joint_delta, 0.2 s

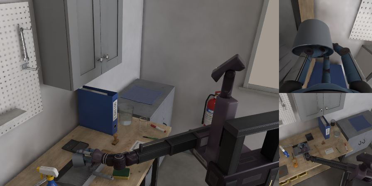R joints -96 168 191 -83 -47 110, 133 980 118, 66 75 -9, 38 -22 90, 5, tips 0 1 142, 12 11 150, -11 10 150. Torso joints 561. Camera -1042 1122 1063, 83 -35 -43, -37 -93 5

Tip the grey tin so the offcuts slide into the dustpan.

R501498497505499584495t500513490i491488494m509488494
